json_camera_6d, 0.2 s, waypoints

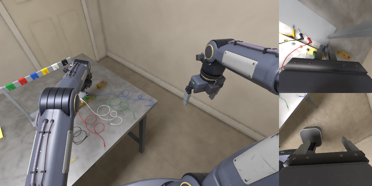R 243 25 613, 0 67 74, 97 -19 18, 110. L -332 -24 901, -26 44 86, 34 -79 51, 18. Camera 1540, 0 -67 -74
{"right": {"position": [0.243, 0.025, 0.613], "rotation": [-0.260, -0.715, 0.649, 0.966, -0.192, 0.176], "gripper": 0.110}, "left": {"position": [-0.332, -0.024, 0.901], "rotation": [-0.905, -0.422, -0.059, 0.337, -0.794, 0.507], "gripper": 0.018}}

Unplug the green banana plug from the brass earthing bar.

{"right": {"position": [0.243, 0.024, 0.613], "rotation": [-0.260, -0.716, 0.648, 0.966, -0.192, 0.175], "gripper": 0.110}, "left": {"position": [-0.320, 0.000, 0.866], "rotation": [-0.966, -0.256, 0.034, 0.217, -0.732, 0.645], "gripper": 0.018}}
